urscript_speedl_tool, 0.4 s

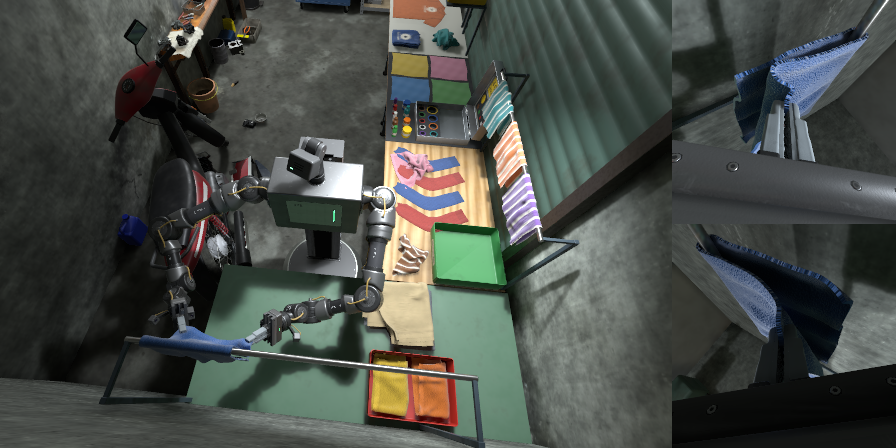R -474 1080 189, 49 -57 -66, -6 74 -67, 3. L -256 1085 161, -63 -55 -55, 6 -74 67, 3. Base. Camera 2278, 2 88 48, 100 -2 0

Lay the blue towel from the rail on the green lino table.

speedl(in_tool([-0.010, -0.022, -0.011, -0.03, 0.02, 0.01]), a=5) # right
rq_move(253) # right
speedl(in_tool([-0.007, 0.046, -0.018, 0.04, 0.00, -0.02]), a=5) # left
rq_move(250) # left
set_base([0.000, 0.000, 0.000])
